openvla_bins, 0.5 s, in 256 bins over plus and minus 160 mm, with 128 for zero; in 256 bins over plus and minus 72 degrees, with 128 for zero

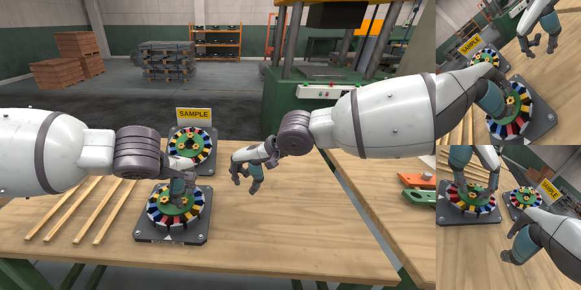R 85 126 639, 0 85 53, -72 -36 59, 22, tips 22 29 153, 22 87 155, 9 55 93. L -100 147 581, 0 85 53, -24 51 -82, 32, tips 22 -32 153, 34 -84 155, 9 -84 155. Base. Head 4 32. Camera 520, 0 -85 -53

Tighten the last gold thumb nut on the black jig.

128 128 128 128 128 128 46 128 128 128 128 128 128 128 128 128 116 102 56 128 128 128 66 128 128 128 128 128 128 128 128 128 128 128 128 128 128
